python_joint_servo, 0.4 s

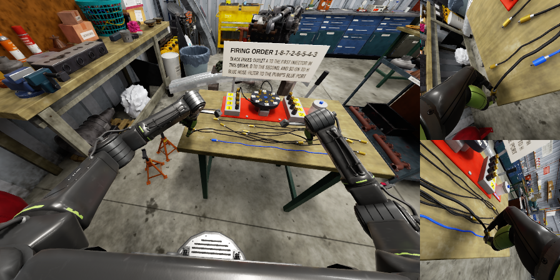R joints 36 42 -25 97 10 -95 31, 534 -423 88, -12 -37 -92, 92 -40 3, 2, tips 14 34 124, 16 57 126, 7 45 63, -10 43 56, -22 42 51. L joints 64 18 -63 78 33 -100 47, 566 135 72, -27 27 -92, -96 -14 24, 2, tips 15 -34 124, 17 -57 126, 6 -45 62, -11 -43 56, -22 -42 51. Torso joints 454. Base. Head 3 49. Camera 102 3 569, 65 4 -76, 6 -100 0
right.servo_j([0.620, 0.728, -0.435, 1.689, 0.170, -1.659, 0.537])
right.gripper.move(0.002)
right.move_thumb(0.014, 0.034, 0.124)
right.move_index(0.016, 0.057, 0.126)
right.move_middle(0.007, 0.045, 0.063)
right.move_ring(-0.010, 0.043, 0.056)
right.move_little(-0.022, 0.042, 0.051)
left.servo_j([1.120, 0.311, -1.104, 1.363, 0.581, -1.750, 0.812])
left.gripper.move(0.002)
left.move_thumb(0.015, -0.034, 0.124)
left.move_index(0.017, -0.057, 0.126)
left.move_middle(0.006, -0.045, 0.062)
left.move_ring(-0.011, -0.043, 0.056)
left.move_little(-0.022, -0.042, 0.051)
torso.move(0.454)
base.move(0.000, 0.000, 0.000)
head.move(0.056, 0.861)

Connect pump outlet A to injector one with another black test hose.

right.servo_j([0.670, 0.688, -0.323, 1.641, 0.300, -1.651, 0.555])
right.gripper.move(0.000)
right.move_thumb(0.017, 0.047, 0.120)
right.move_index(0.019, 0.042, 0.121)
right.move_ring(-0.011, 0.042, 0.056)
right.move_little(-0.021, 0.041, 0.051)
left.servo_j([1.118, 0.372, -0.948, 1.310, 0.797, -1.671, 0.746])
left.gripper.move(0.000)
left.move_thumb(0.017, -0.047, 0.121)
left.move_index(0.019, -0.043, 0.121)
left.move_middle(0.006, -0.045, 0.063)
left.move_ring(-0.011, -0.043, 0.055)
head.move(0.053, 0.861)
